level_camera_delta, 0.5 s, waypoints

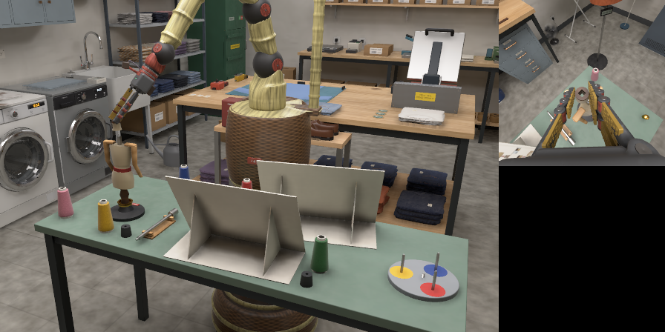R -460 422 1611, -58 77 -26, -36 4 93, 28. Base. Camera 805, 0 35 94, 100 -1 0

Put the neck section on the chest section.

R501503500500500500490 B500500500
